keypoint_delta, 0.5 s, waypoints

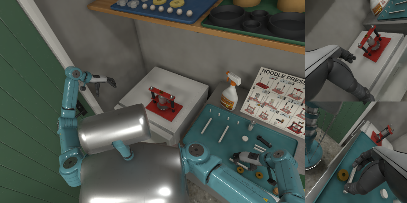R 318 935 314, 0 100 -1, -77 0 64, 46, tips 15 16 124, 24 77 125, 6 77 125. L -397 715 732, 0 100 0, -84 0 -54, 96, tips 15 12 123, 21 -106 124, 4 -106 125. Base. Camera 986, -12 76 64, 99 15 0

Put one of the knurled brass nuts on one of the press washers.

R489527489499499503506500498t500501500i500500500m500500500 L500500500 B500500500
